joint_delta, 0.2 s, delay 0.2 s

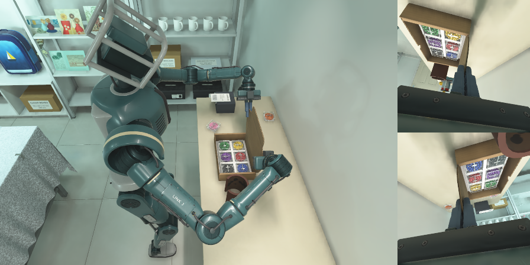R joints 52 40 -44 87 92 -80 -51, 524 -144 165, 6 65 -76, -99 10 1, 2. L joints 58 31 -44 71 93 -89 -67, 552 135 166, -6 -67 -74, 100 -10 0, 2. Torso joints 474. Base. Camera 183 -682 960, 10 67 -73, 99 -14 0

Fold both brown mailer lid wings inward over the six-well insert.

R446553507641396600725498 L425567522671436618706498 B500500500
